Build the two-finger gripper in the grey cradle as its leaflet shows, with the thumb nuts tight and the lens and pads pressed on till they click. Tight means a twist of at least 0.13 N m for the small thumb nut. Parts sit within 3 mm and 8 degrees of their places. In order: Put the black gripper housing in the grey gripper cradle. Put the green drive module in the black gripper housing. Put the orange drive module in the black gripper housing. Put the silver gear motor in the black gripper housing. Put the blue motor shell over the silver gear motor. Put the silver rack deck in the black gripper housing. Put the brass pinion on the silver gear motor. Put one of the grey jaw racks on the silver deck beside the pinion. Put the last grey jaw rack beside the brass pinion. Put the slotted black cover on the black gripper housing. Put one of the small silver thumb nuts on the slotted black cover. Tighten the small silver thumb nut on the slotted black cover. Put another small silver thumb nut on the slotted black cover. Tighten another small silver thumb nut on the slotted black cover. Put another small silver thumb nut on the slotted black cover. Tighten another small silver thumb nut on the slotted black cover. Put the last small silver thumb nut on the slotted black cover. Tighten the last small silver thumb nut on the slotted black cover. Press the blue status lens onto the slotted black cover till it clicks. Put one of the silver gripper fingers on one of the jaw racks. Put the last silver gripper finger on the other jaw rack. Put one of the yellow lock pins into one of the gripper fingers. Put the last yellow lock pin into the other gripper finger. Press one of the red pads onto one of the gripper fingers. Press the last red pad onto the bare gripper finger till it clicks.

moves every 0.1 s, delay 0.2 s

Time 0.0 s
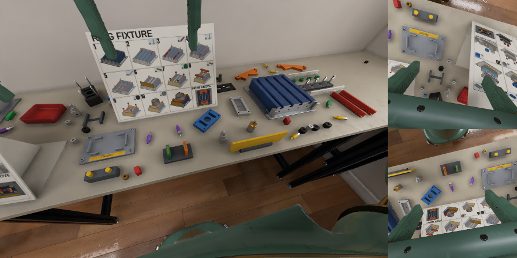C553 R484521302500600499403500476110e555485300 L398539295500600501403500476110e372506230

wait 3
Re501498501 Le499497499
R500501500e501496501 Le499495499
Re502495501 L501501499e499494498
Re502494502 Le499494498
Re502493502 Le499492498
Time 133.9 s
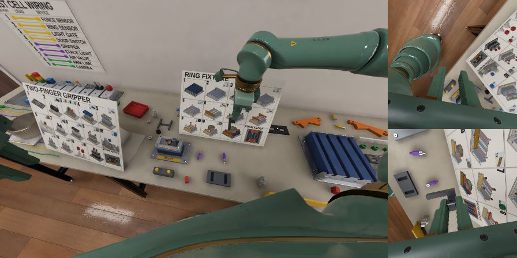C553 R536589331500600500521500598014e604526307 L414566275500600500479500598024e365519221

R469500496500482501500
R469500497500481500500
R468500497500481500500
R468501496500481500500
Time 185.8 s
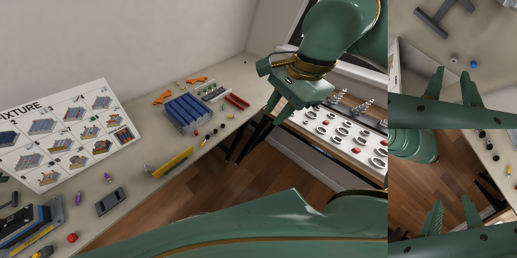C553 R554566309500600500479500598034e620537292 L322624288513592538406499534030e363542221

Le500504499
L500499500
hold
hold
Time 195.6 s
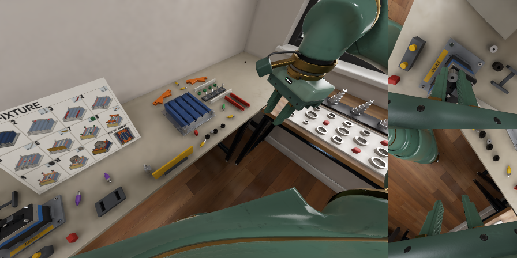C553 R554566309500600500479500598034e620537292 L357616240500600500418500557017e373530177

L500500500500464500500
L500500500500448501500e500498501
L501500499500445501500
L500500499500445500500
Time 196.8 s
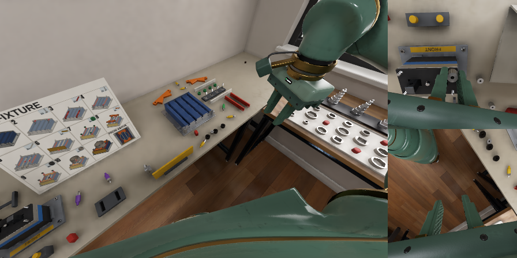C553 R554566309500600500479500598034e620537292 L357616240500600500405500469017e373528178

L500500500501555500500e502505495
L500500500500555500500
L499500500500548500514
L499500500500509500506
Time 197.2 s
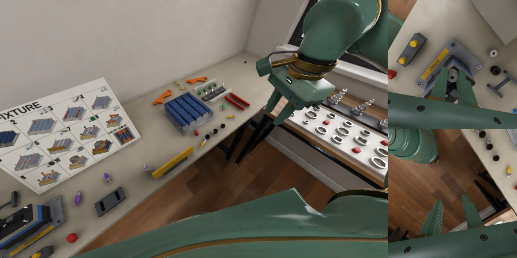C553 R554566309500600500479500598034e620536292 L357616240500600500413500550017e373530177

L499500500500467500500e500499500
L500499499500448500500
L501499499500445500500e500497501
L501500500500445500500
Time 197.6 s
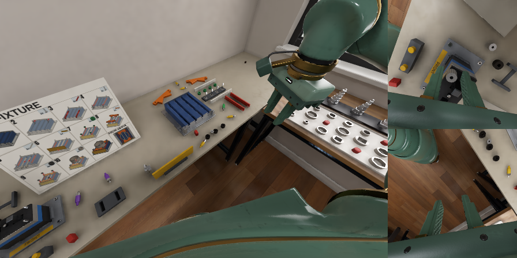C553 R554566309500600500479500598034e620536292 L357616240500600500411500545031e373530177

L500500500500445500500e499497503
L500500500499445500500
L500499500499452500490e499498502
L500499500500491500500
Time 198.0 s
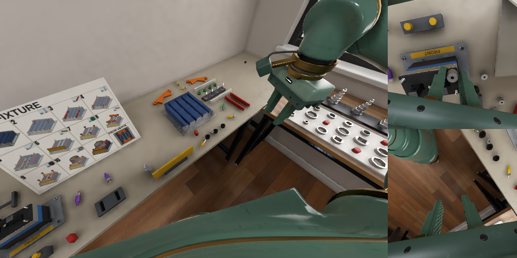C553 R554566309500600500479500598034e620536292 L357616240500600500407500464023e373528177

L500499500501533500500
L500499500501552500500e501504498
L500499500500555500495
L500499499500555500500e501505497
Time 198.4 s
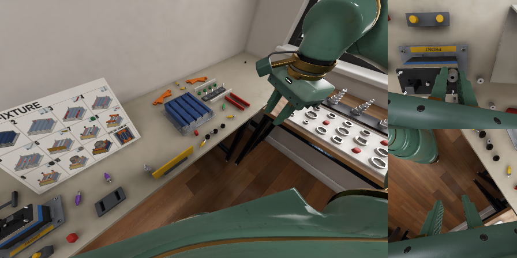C553 R554566309500600500479500598034e620536292 L357616240500600500405500469017e373528178

L500499499500555500500
L500499499500555500500
L499499500500547500515e501504497
L499499500500509500506
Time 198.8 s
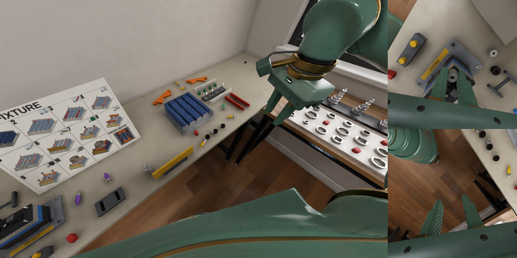C553 R554566309500600500479500598034e620536292 L357616240500600500413500550017e373530177

L500500500500467500500
L501500499500448500500e500497501
L500500500500445500500
L500500500500445500500
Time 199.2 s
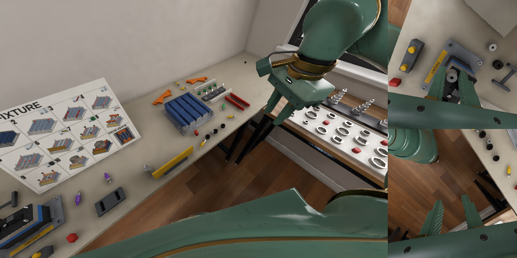C553 R554566309500600500479500598034e620536292 L357616240500600500411500545023e373530177

L500499500500445500500e499497503
L500499500500445500500
L500500500500449500500
L501500499499468500500
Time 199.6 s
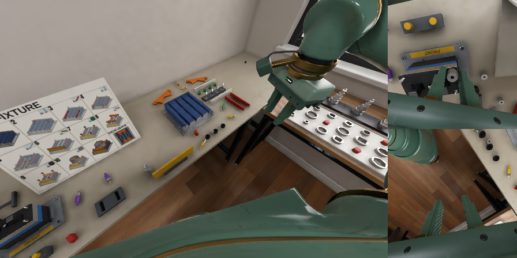C553 R554566309500600500479500598034e620536292 L357616240500600500404500473023e373528177

Le500502499
L500499500500499500500
hold
L500500500500504500489
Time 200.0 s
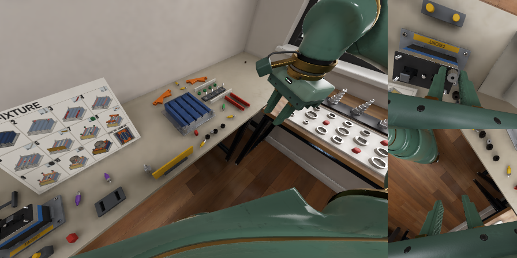C553 R554566309500600500479500598034e620537292 L357616240500600500428500431023e373527178

L500500500500523500500
L500500500501544500500
L500500500501554500500e501505498
L500500500500555500500
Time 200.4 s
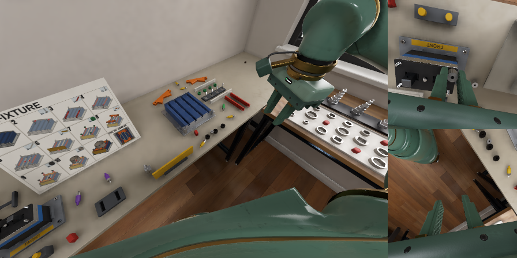C553 R554566309500600500479500598034e620537292 L357616240500600500413500450017e373528178

L500500500500555500500
L500500500500555499500e500505499
L500500500500555499500
L499500500501547500514
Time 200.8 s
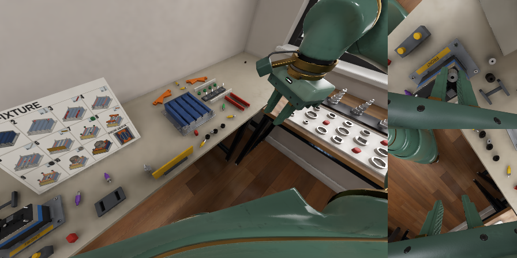C553 R554566309500600500479500598034e620536292 L357616240500600500405500531017e373529177

L499500500500508500506e501502497
L500500500500467500500
L501499500500448500500
L501499499500445500500e500496501
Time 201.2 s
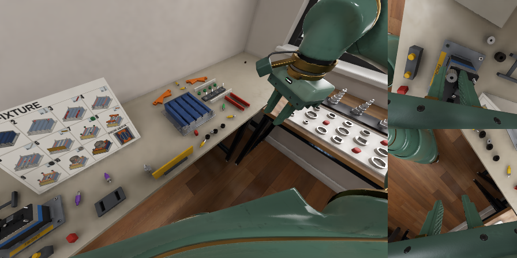C553 R554566309500600500479500598034e620536292 L357616240500600500422500562023e373530176

L500500499499445500500
L499500500499445500500
L500500500500445501500e500496501
L501499500500453501489
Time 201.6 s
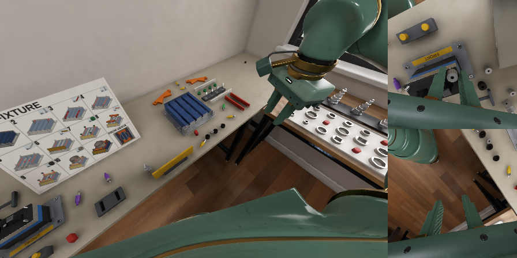C553 R554566309500600500479500598034e620536293 L357616240500600500401500484023e373528177

L501499500500491500500
L500500500500533499500e500504498
L500500500500552499500
L500500500500555500500
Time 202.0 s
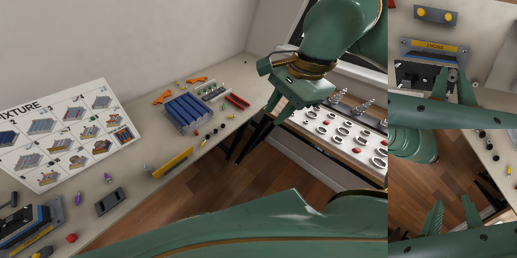C553 R554566309500600500479500598034e620536292 L357616240500600500413500450017e373527178

L500500500501555500500e501505498
L500500500501555499500
L499500500500555500500
L499500500500547500515e501505497
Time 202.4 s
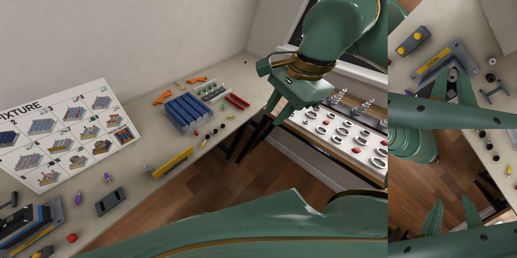C553 R554566309500600500479500598034e620536292 L357616240500600500405500531017e373529177

L499500500500508500506
L500500500500467500500
L500499499500449501500
L500499499500445501500e500497501
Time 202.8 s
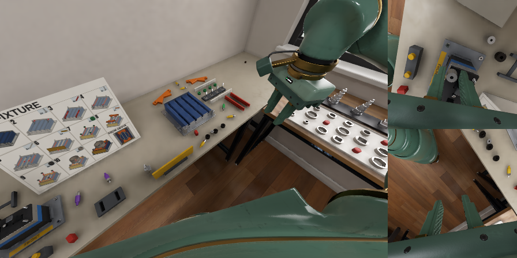C553 R554566309500600500479500598034e620536292 L357616240500600500422500562023e373530176

L500499500500445500500
L500500500500445500500
L500500500499445500500e499498502
L501500500499452500490
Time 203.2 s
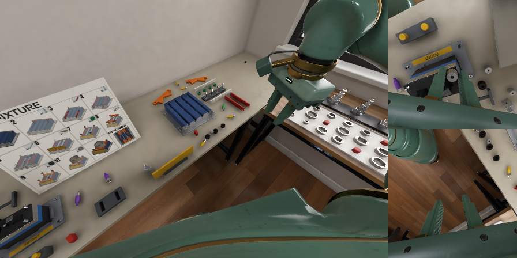C553 R554566309500600500479500598034e620536292 L357616240500600500401500484023e373528177

L501500500500491500500
L501500499501533500500
L500500499501552499500e501505497
L500500499500555499495
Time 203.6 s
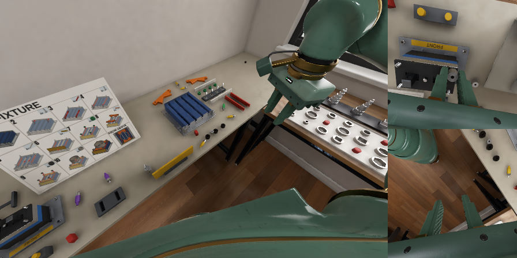C553 R554566309500600500479500598034e620536292 L357616240500600500413500450017e373527178

L500500499500556500500
L500500499500555500500e501505497
L500500499500555500500
L499500499500547500514
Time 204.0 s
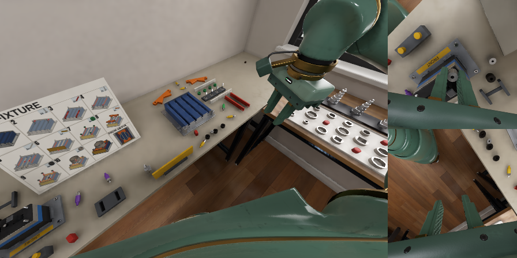C553 R554566309500600500479500598034e620536292 L357616240500600500405500531017e373529177

L499500499500508500506
L500499500500467500500e500500500
L501499501500449500500
L500500500500445501500
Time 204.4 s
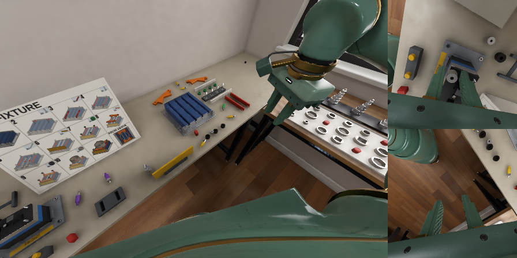C553 R554566309500600500479500598034e620536292 L357616240500600500422500562023e373530177

L500500500500445501500e500497501
L500499500500445500500
L500499500500445500500
L500500500500449500500e499497502
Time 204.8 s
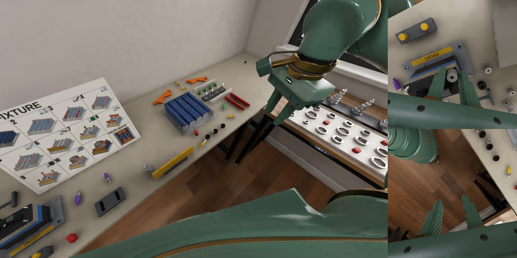C553 R554566309500600500479500598034e620536292 L357616240500600500401500484023e373528177

L501500500500468500500
hold
hold
L500500500500500500500
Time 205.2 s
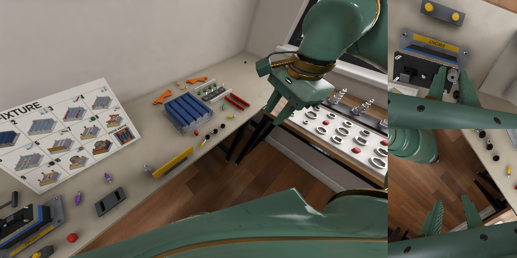C553 R554566309500600500479500598034e620537292 L357616240500600500427500431023e373527178

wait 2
L500499500500523500489
L500499500500547499500e501504497
L500500500500555499500
L500500500500555500500
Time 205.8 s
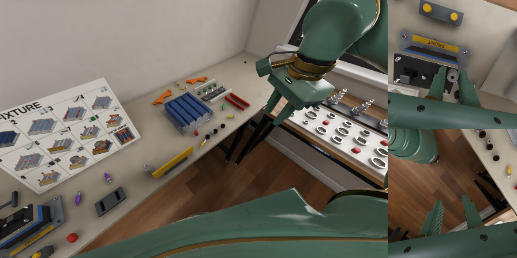C553 R554566309500600500479500598034e620537292 L357616240500600500419500442022e373527178

L500500499501555500500e501504498
L500500499501555500500
L500500499500555500500e501505497
L499500500500547500514
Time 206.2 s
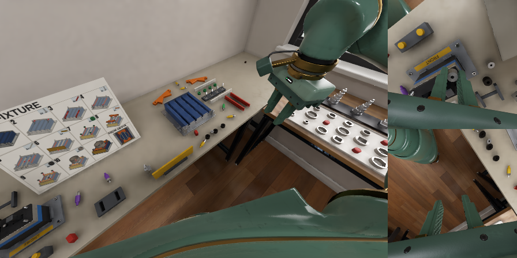C553 R554566309500600500479500598034e620536292 L357616240500600500402500521017e373529177

L499500500500509500506
L500500500500467500500
L501499500500448500500e500498501
L501499499499445500500
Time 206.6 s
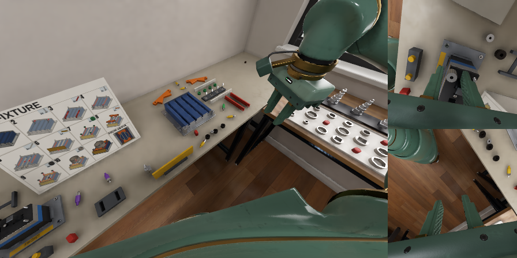C553 R554566309500600500479500598034e620536292 L357616240500600500427500568031e373530176

L500500499499445500500
L500500500500445500500e499497503
L500500500500445501500
L500499500500453501489
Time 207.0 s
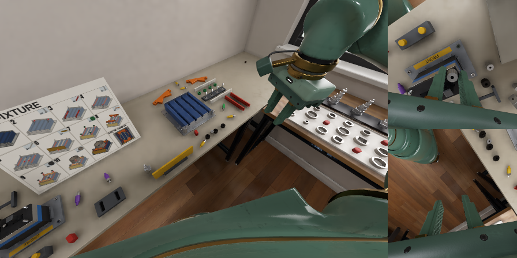C553 R554566309500600500479500598034e620536292 L357616240500600499400500494023e373528177

L500499500500492500500e500501500
L500500500500533499500
L500500500500551499500
L500500500500555500500e501505496
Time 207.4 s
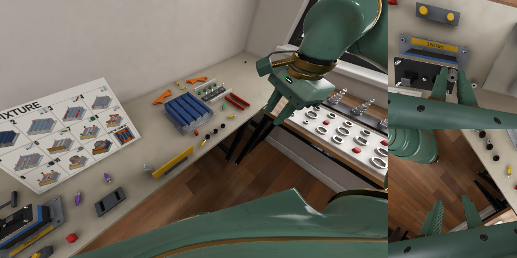C553 R554566309500600500479500598034e620536292 L357616240500600500417500444017e373527178

L500500500501555500500
L500499500501555499500
L500499500500555500500e501505497
L500499500500547500514
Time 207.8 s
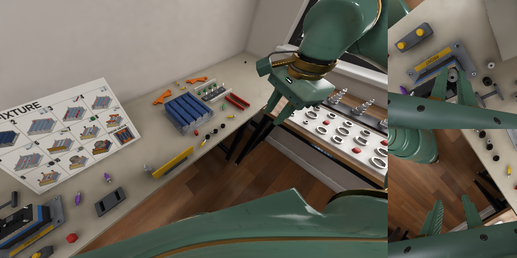C553 R554566309500600500479500598034e620536292 L357616240500600500402500521017e373529177

L500499500500509500506
L500499500500467500500
L500500500500448500500e500497500
L500500500500445500500
